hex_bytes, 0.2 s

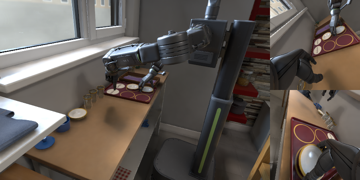R 110 494 1059, 4 100 2, -90 4 -44, 81, tips 12 -12 103, 18 91 103, 3 90 103, -11 84 102, -23 82 89. L -92 363 801, 0 100 0, 18 0 -98, 21, tips 13 -16 105, 13 -63 106, 5 -37 63, -8 -34 55, -18 -33 50. Base. Camera 514, 2 43 90, 100 -5 0

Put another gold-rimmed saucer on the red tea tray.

7FB8037EC8008008001358097D47FE7FD8337F8800800800800800800800800800800800800800800800BCF800800800800800800800800800800800800800800800800800800
